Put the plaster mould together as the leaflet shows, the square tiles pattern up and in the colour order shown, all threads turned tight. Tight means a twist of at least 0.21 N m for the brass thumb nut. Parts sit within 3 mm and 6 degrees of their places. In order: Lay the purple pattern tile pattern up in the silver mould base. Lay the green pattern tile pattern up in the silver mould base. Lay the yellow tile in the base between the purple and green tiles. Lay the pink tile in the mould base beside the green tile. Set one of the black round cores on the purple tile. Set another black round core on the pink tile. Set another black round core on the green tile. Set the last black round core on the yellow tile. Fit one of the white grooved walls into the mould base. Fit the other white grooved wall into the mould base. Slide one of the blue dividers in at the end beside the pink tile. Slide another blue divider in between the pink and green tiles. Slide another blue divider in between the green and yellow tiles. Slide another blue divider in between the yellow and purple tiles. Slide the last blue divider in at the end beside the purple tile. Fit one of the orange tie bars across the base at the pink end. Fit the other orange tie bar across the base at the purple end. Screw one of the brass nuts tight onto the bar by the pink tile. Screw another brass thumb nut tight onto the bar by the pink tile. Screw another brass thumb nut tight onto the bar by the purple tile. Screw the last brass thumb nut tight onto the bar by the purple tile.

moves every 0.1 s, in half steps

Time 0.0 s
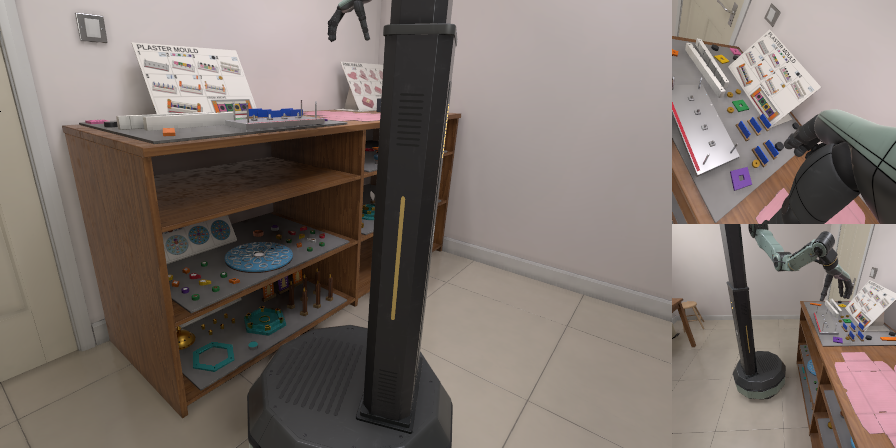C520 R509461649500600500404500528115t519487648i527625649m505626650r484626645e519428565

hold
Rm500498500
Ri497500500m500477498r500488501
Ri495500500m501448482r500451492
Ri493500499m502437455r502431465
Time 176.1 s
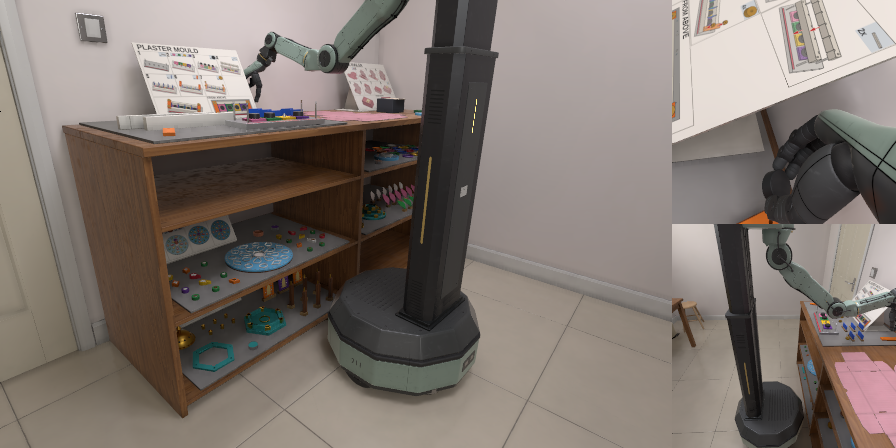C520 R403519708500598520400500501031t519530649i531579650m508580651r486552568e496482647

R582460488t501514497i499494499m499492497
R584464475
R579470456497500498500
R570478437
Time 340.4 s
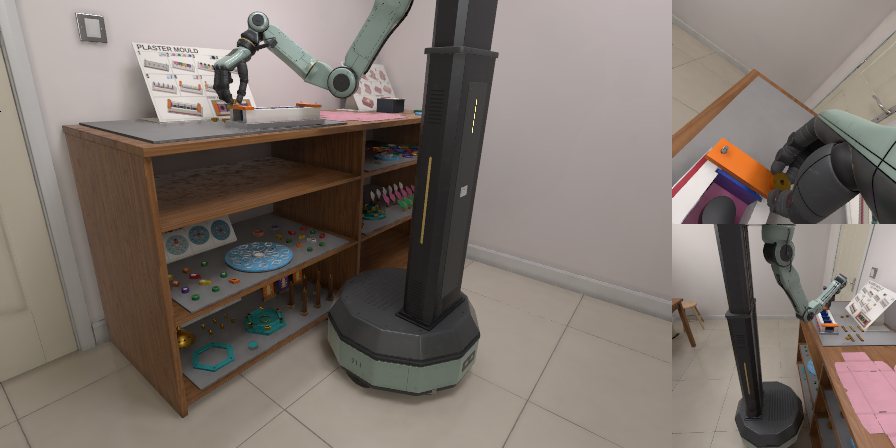C520 R413515589500600500429499430017t520537648i532573650m507573649r486552567e505501603

hold
Rt501506499i499496499m500497499
R502502504t500501500i500499500m500499500
Rt500499500i500501500m500501500
R500502500
R488502488t500499500i500501500m500501500
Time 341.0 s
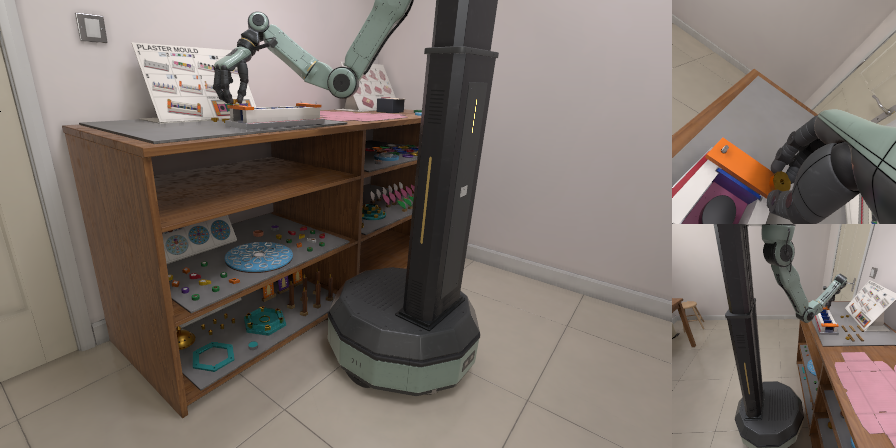C520 R413515589500600500429499430020t519536648i532574650m507575650r486552567e505501603

R481500477t500499500m500501500
R503500472t500498499i500504500m500504500
R532502473m500504500
R542502492
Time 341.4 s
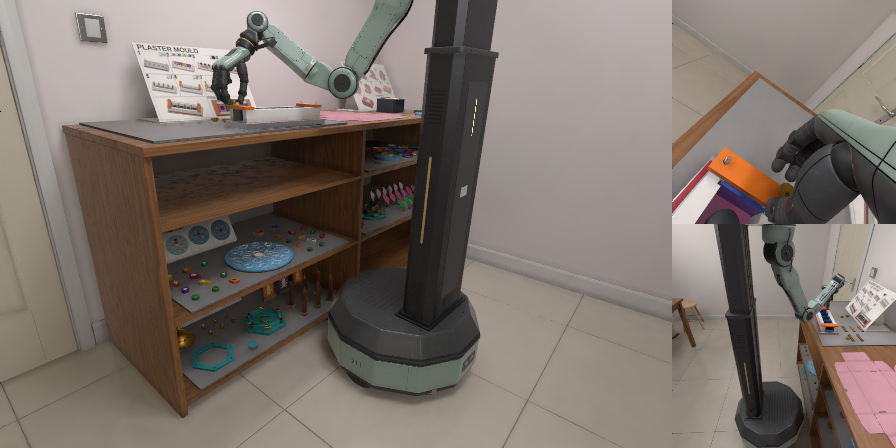C520 R415516585500600500429500430030t519529648i532577650m507578650r486552567e506502601

R534500520t501502500i500502500m500502500r500499502
R510498543i499503500m500502500r500498506
R484500551m501500500r500499506
R463502548m500493498r500498506
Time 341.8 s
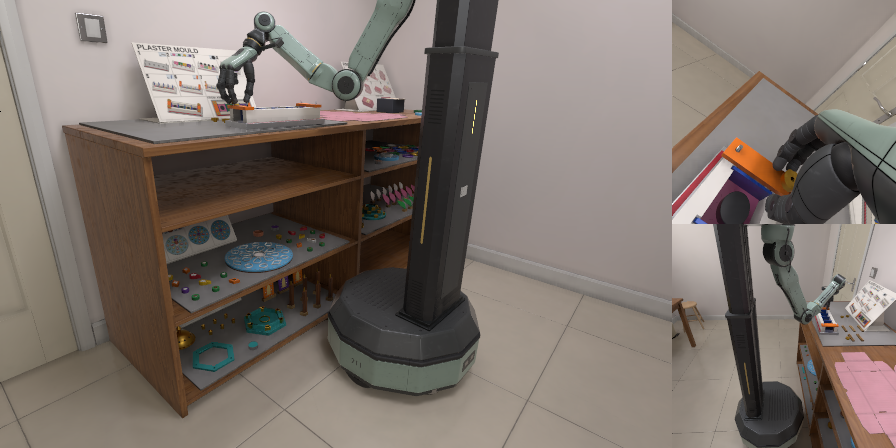C520 R417515590499600499429499429036t520531648i531581650m509592652r486550572e508503604

R454504535m499487497
R457502514i498494499m499490497
R467500485502502501500i498492498m500498499
R489498459i499496499m500502500
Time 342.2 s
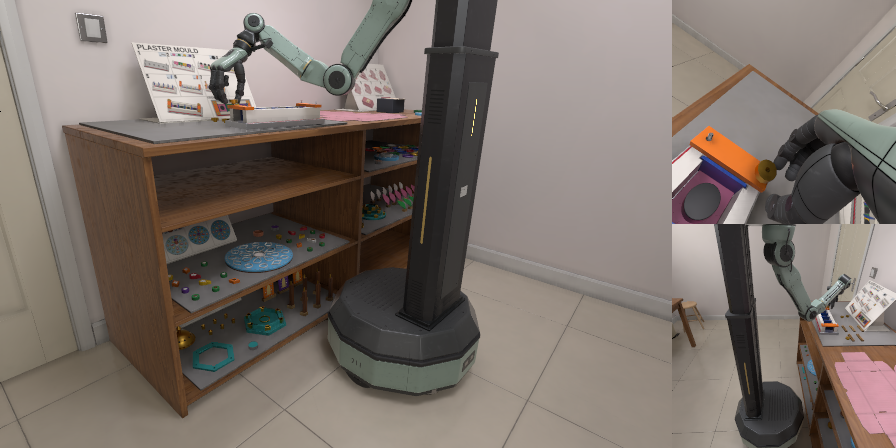C520 R409516593500600499429500430029t520531648i531581650m508578649r486549576e501499605

R514498448i500500501m500503501r500500502
R537500457i500501501m500502501r500500503
R550500471t505504500
R546500492t507508500
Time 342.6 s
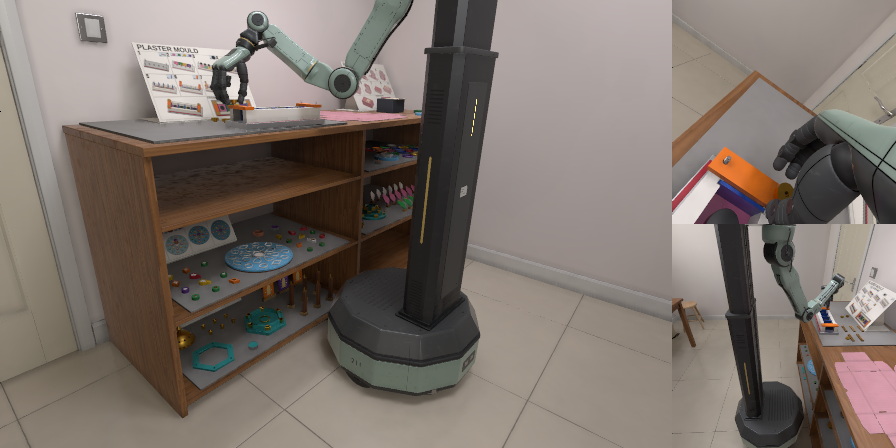C520 R415515585499600500429500430033t518529648i531581650m508581650r486549578e507502601

R534500518t502504500
R508502542t500501500r500500501
R483502553t499499500
R462502549
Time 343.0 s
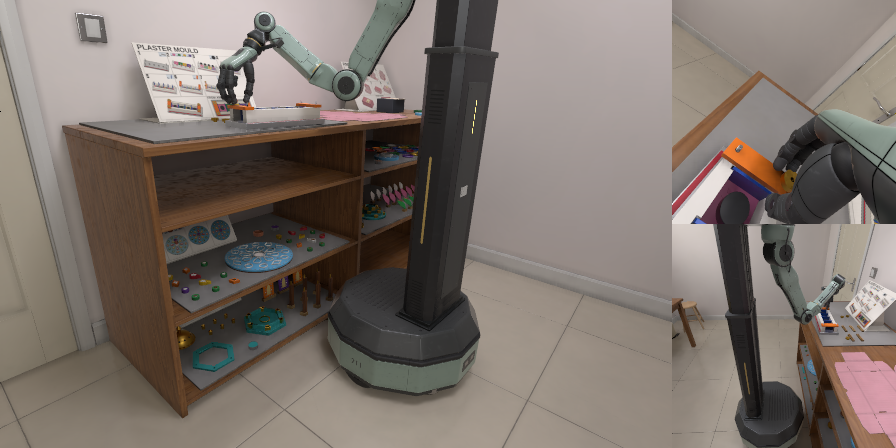C520 R417515590499600500429499429035t520532648i531581650m509591652r486549579e508503604

R454504535m499488497
R457502514m500491498
R467500485i498492498m500498500
R491498460m500501501
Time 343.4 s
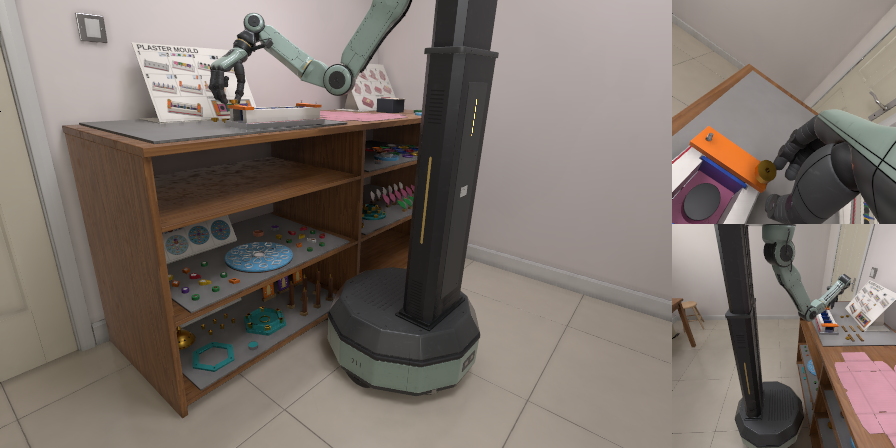C520 R409516593500600500429500430030t520531649i530581650m508579649r486549579e501499605

R514500448i500500499
R535500456i501501500m500502500
R550500471
R546502492t507508500
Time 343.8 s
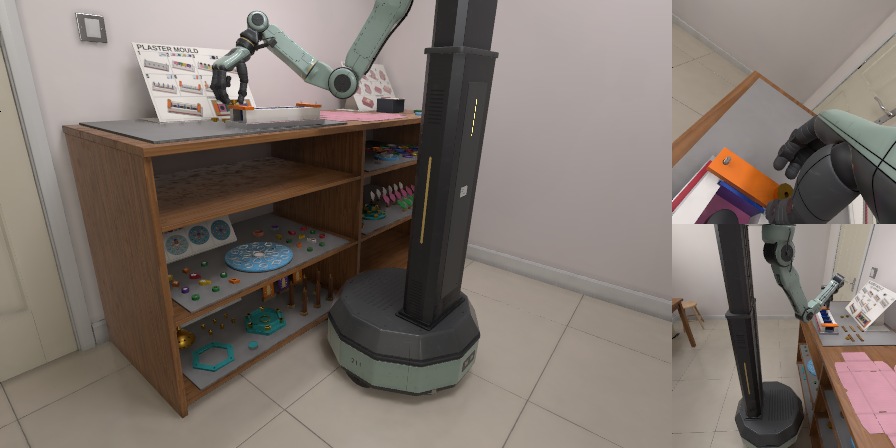C520 R415515585499600500429500430034t518528649i531581649m508581650r486549579e507502601

R533502519t503504500
R507500544t500501500
R484500551
R463502548m499494499
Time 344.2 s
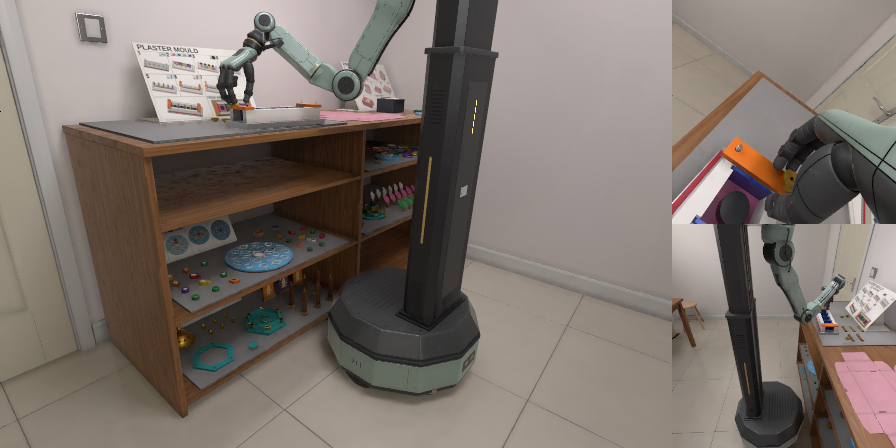C520 R417515590499600500429499429036t520532649i531581649m509592652r486549579e508503604

R454502535m499487498
R454502515i498495500m500490498
R466502487i497492499m500498499
R491498460m500502500
